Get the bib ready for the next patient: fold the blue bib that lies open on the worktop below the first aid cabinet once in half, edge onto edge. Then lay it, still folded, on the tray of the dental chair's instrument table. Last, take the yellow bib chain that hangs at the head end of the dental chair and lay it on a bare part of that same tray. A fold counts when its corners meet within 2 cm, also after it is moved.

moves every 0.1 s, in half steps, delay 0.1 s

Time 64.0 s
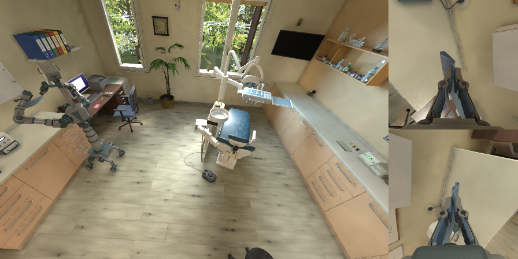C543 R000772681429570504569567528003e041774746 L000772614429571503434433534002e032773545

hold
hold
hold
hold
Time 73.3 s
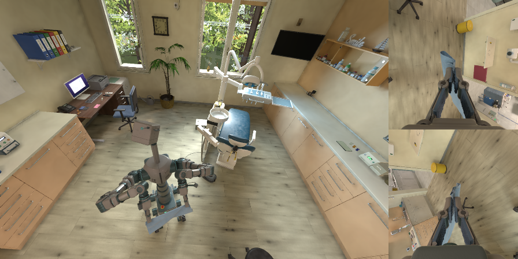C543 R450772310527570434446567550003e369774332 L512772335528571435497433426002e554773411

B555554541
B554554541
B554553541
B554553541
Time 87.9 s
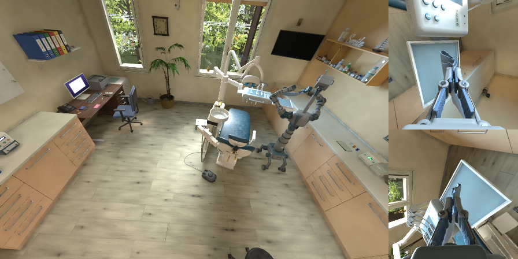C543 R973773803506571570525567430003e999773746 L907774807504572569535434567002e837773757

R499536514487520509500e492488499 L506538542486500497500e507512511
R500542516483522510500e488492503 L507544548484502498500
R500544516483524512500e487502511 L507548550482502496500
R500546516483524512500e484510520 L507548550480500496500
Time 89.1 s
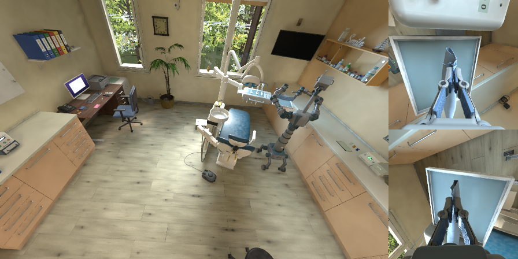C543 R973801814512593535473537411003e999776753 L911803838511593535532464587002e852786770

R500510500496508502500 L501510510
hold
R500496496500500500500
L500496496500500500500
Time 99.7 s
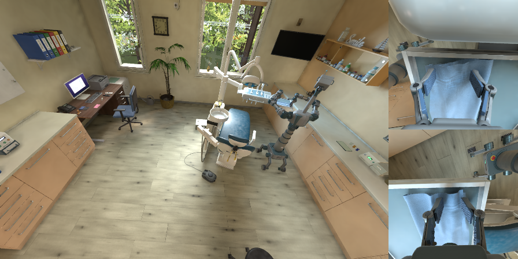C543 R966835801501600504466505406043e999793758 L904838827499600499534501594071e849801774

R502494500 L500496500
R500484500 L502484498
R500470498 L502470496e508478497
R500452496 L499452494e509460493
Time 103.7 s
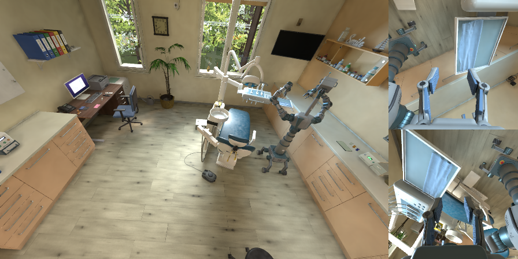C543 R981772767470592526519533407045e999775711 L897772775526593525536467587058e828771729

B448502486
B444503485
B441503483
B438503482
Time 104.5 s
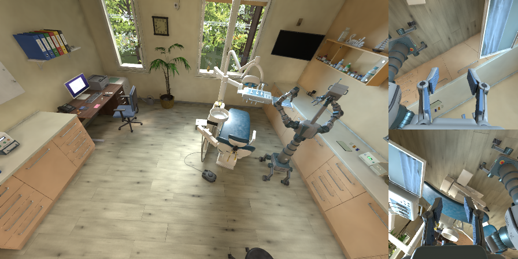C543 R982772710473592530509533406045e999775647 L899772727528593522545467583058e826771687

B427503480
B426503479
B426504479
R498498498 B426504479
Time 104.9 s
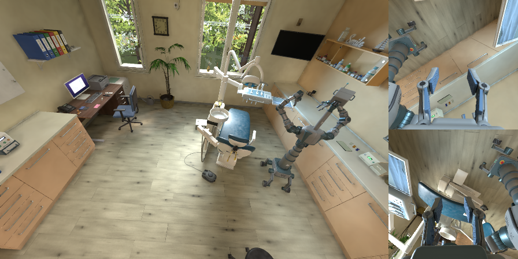C543 R980772675475592531503533406045e999775608 L898772697529593520550467580058e823771662

B426504479
B426504479
B428504479
B429503480
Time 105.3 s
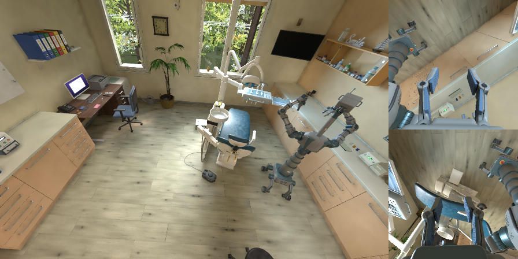C543 R974772636477591533496533406045e999775570 L894772664531593518556467576058e818771637

B431503481
B434503481
B437503482
B439503483
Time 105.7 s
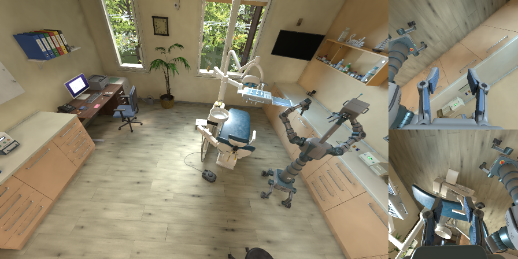C543 R968772605479591534491533406045e999775536 L890772637532593516560467573058e812771615

B442503484
B446503485
B450502486
B454502487
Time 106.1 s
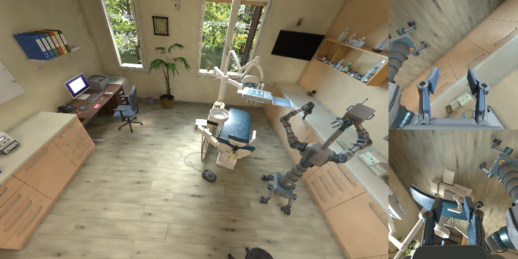C543 R961772579480591535487533407045e999775509 L885772615532593515563467570058e806771597

B459502488
B464502490
B469501491
B474501492
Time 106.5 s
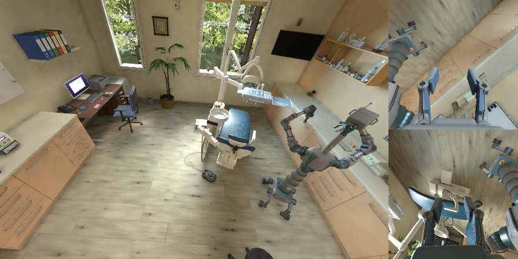C543 R957772564482592536484533407045e996775491 L881772602533593514565467568058e802771585

B479501494
B484500496
B489500497
hold
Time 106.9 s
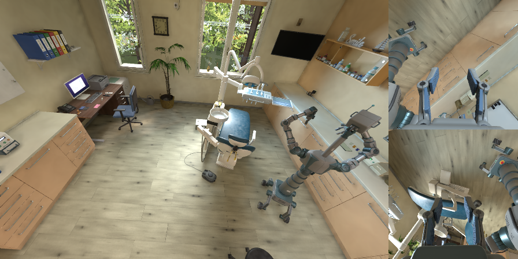C543 R954772555482592536482533407045e993775483 L879772595533593513566467567058e800771580

B498502502
B498505509
B497509517
B495513524
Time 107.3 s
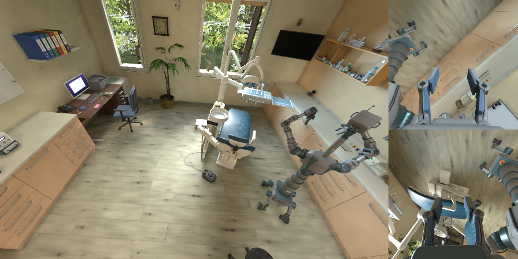C543 R952773556481591536484533407045e990775486 L877772594532594514565467568058e795771578

B493517532
B491521540
B490524547
B488528553
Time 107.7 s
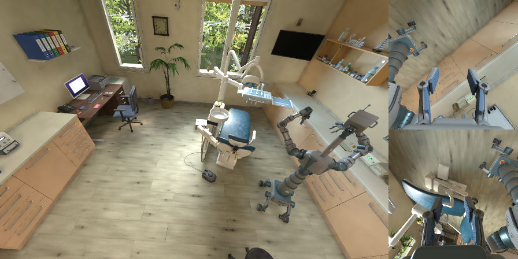C543 R934772565478592534494533406045e978774501 L855772595531593517558467575058e773771569

B487530559
B485533564
B483535569
B482538574
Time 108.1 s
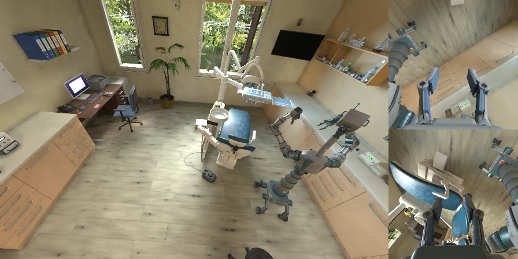C543 R902772577472592529511533406045e956774522 L818772592528593523543467584058e742771550

B482539577
B481541580
B480542582
B480543583
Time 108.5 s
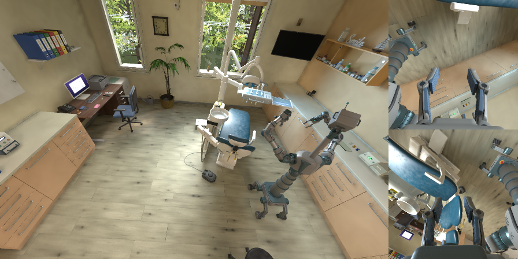C543 R858772582466592521533533411045e923774542 L773772577522593528522467592058e708771518

B480542583
B480542583
B480542582
B481541580
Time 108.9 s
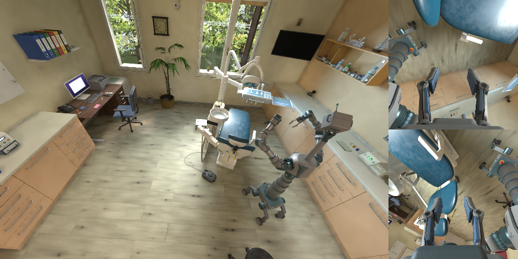C543 R811772576462592512554533422045e885775553 L730772550514593533499467594058e683771477

B482539577
B482537574
B483536570
B485534565
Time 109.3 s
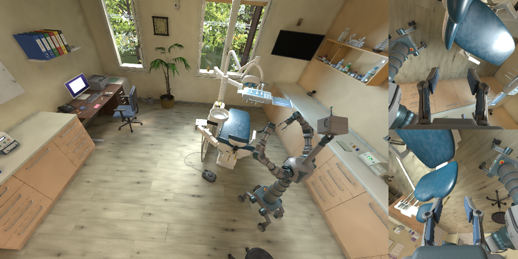C543 R770772560460592503570533437045e849775556 L698772516506593535477467591058e669771436

B487531560
B488528554
B489524547
B491521540
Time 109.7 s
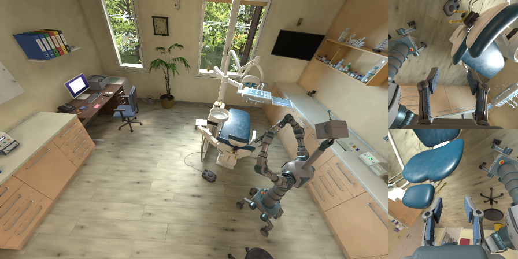C543 R743772542460592496580533450045e823775552 L679772486500593536461467586058e665770404

B493517533
B494513526
B496509518
B498505510
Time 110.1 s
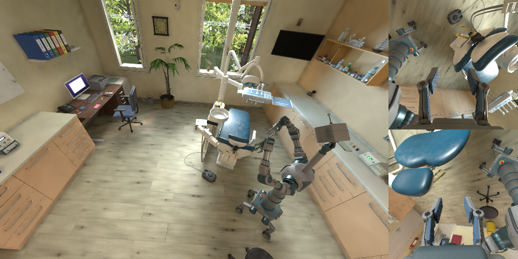C543 R730772531461592493585533458045e810775549 L672772469496593536453467582058e665770389

hold
hold
hold
hold
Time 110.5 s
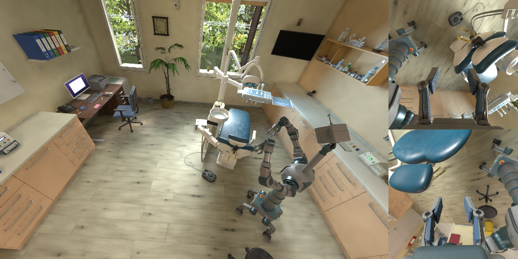C543 R729772530461592492585533459045e810775549 L671772468496593536453467582058e665770388

hold
hold
L494522501505498493500
L486550503511496487500
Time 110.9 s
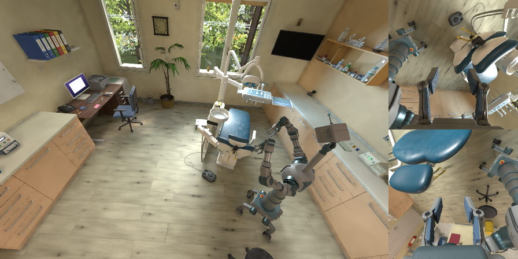C543 R729772530461592492585533459045e809775548 L671773468496593536452467581058e664772386

L478572504514494483500
L477582506516494480500
L475590507518494478500
L475592507520494476500e481572448
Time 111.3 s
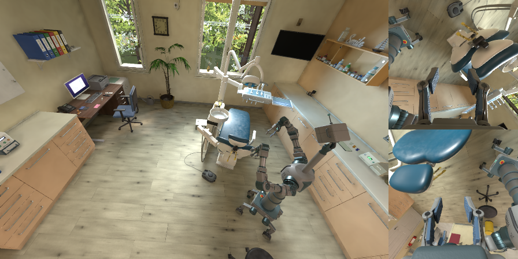C543 R729772530461592492585533459045e809775548 L667790470506589546444465575058e658787377

L473592507520494476500
L475592507520494476500
L475594508520492476500
L473592511520492478500
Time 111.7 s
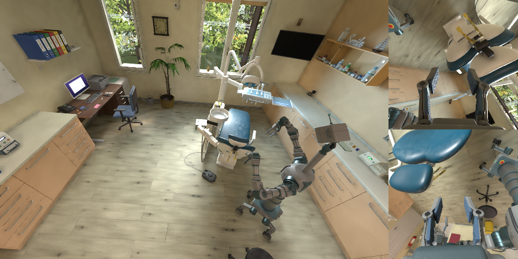C543 R729772530461592492585533459045e809775548 L661811471519579559434465567058e656802366

R504498500 L473592511520492478500
L473592513520494476500
L473592515520494474500e504546480
L471590517520492476500
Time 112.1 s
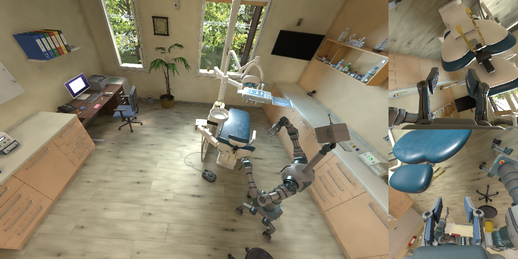C543 R729772530461592492585533459045e809775548 L655831474528565571425469558058e657814359

L472590519520492476500
L472590523522492474500
L472588525522490474500
L472588527522490474500
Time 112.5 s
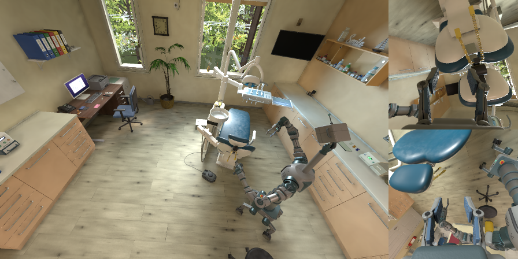C543 R729772530461592492585533459045e809774548 L648852478534546582416476549058e657825360

L471586529524492474500
L471586531524492474500
L471586531522490474500e509582549
L473584529522490474500
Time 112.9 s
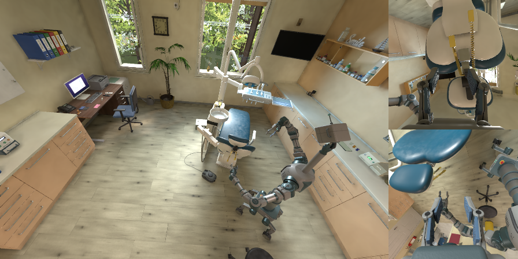C543 R729772530461592492585533459045e809775548 L641871485536525590410486540058e658843368

L475576529520492476500
L478568526518492478500
L484554522516494482500
L489540515513496487500
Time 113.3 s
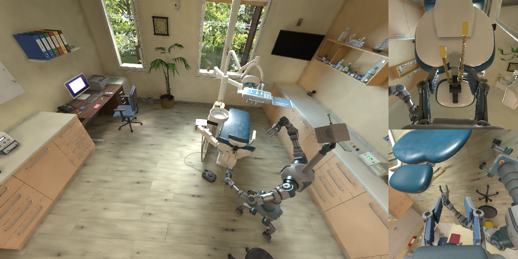C543 R729772530461592492585533459045e809775548 L634889490533505594406497533058e663858381

L495518509
L500502504502498498500
hold
hold
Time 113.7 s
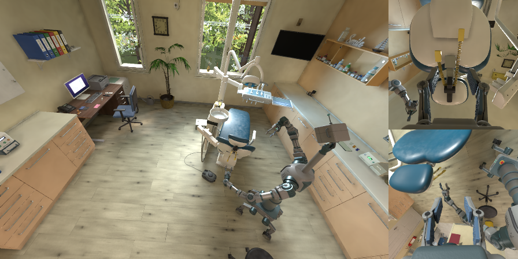C543 R729772530461592492585533459045e809775548 L633893492532499595405500532058e664861385

hold
hold
L504494500
L506494499
hold
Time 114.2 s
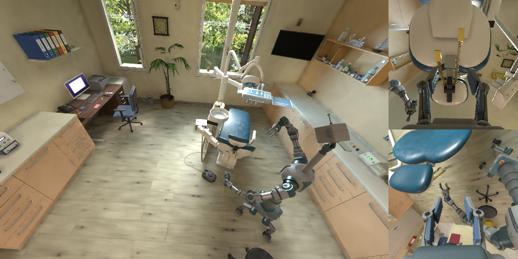C543 R729772530461592492585533459045e809775548 L633892492532500595405500532058e664861384

hold
hold
L521490512
L541486524
L553482533
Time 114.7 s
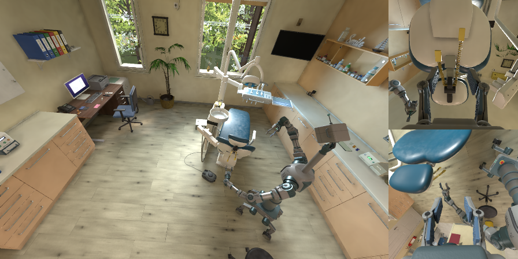C543 R729772530461592492585533459045e809775548 L636891494532499595405500532058e664862383

L560482538498500500500
L563482544e499500510
L561482548e500500520
L551484553
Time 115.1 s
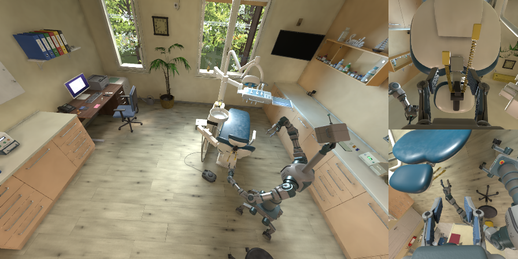C543 R729772530461592492585533459045e809775548 L648888503532500595405500532058e665862384

L542490556
L529492551
L521494546
L516498537
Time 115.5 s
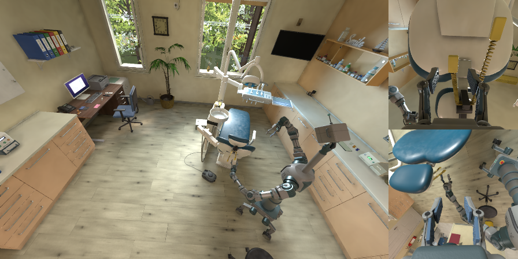C543 R729772530461592492585533459045e809775548 L656887515532500595405500532058e666864393

L513498527
L507496513
hold
hold
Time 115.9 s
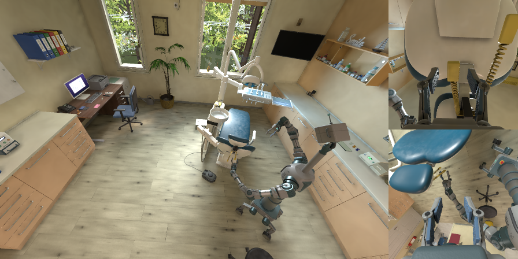C543 R729772530461592492585533459045e809775548 L658887520532500595405500532058e666864396

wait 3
L500496496
L500498496
hold
hold
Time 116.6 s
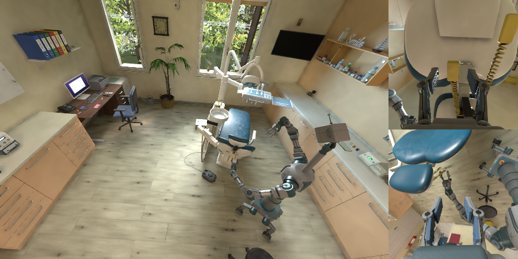C543 R729772530461592492585533459045e809775548 L657887520532500595405500532058e666864396

hold
L502496498500500500460
L502496498500500500460
L500496498500500500460
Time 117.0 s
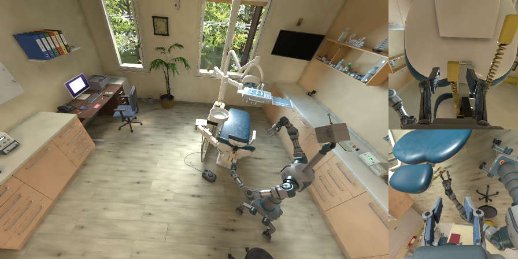C543 R729772530461592492585533459045e809775548 L657887520532500595405500532038e666864396

L500496498500500500461
hold
hold
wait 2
L504484500502500502500
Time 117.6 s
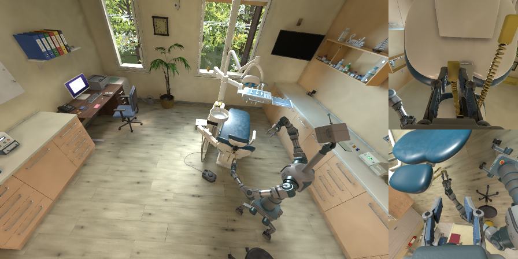C543 R729772530461592492585533459045e809775548 L657887519532501595405501532023e666864396

L504472500
L499472490
L496480478500502500500
L493488471
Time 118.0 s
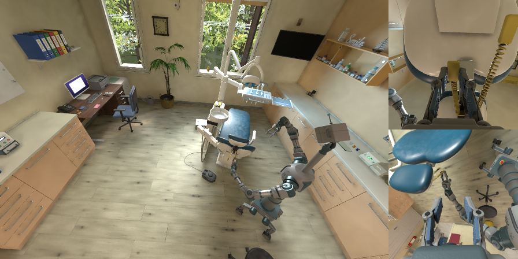C543 R729772530461592492585533459045e809775548 L657883518532500595405500532023e665862393

L491492467
L489498465
L488496463
L489490453
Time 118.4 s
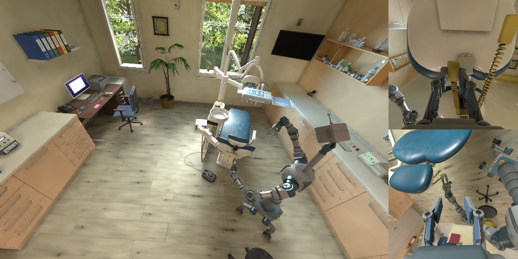C543 R729772530461592492585533459045e809775548 L655883511532500595405500532023e664861387

L488484439e493484450
L486474423e492474435
L487464411500502502500e493466424
L494452414497504508500e491450425
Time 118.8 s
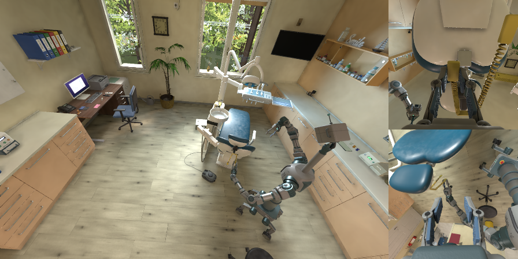C543 R729772530461592492585533459045e809775548 L652879497532500595405500532023e663856372

L503442423489506515500
L511432431482508522500
L514426434478510526500
L516420434479510528500
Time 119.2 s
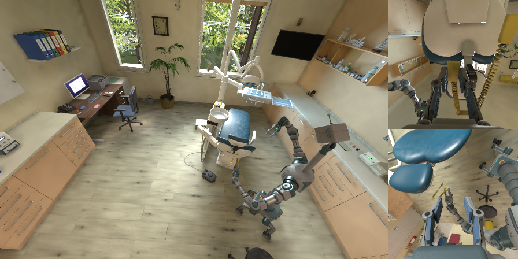C543 R729772530461592492585533459045e809775548 L653866481535514593407491536023e661838356

L518416434479510528500
L520412436477510528500
L520408442477510528500
L521404450477510528500
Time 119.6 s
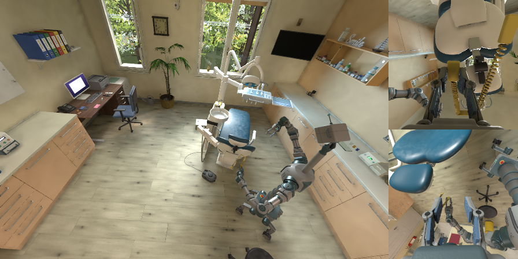C543 R729772530461592492585533459045e809775548 L656849467536536586413480545023e664822344

L524402457477510528500
L525400467477508528500
L528398477477508528500
L529394485477510528500
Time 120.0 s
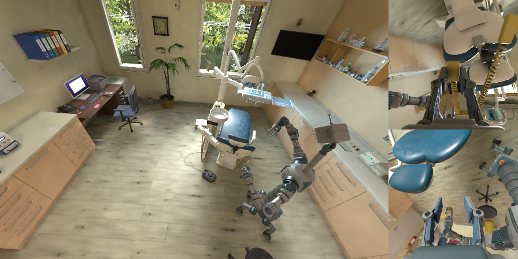C543 R729772530461592492585533459045e809775548 L661829458531557576421471554023e665816343

L531392491477510528500
L531392493477510528500e471448569
L532392495479508528500
L528398499477508530500
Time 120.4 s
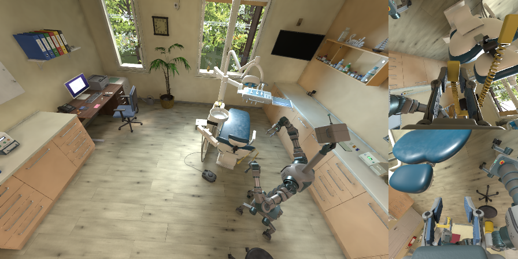C543 R729772530461592492585533459045e809775548 L666807456523575562432466565023e659805356

L526406503477510530500
L523408512478508526500
L520408522480506524500
L514416539482506524500e517414591
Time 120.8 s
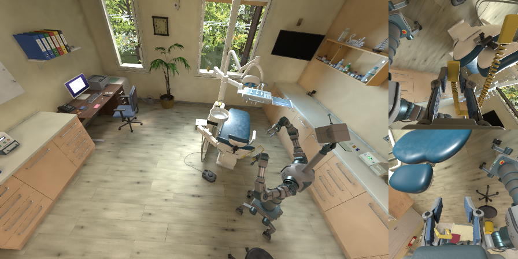C543 R729772530461592492585533459045e809775548 L671787457510587548444466575023e657790375

L509428553484508524500e530410579
L505444550486506519500e534420561
L502458538491502515500e530440543
L500476520497502508500e518468522
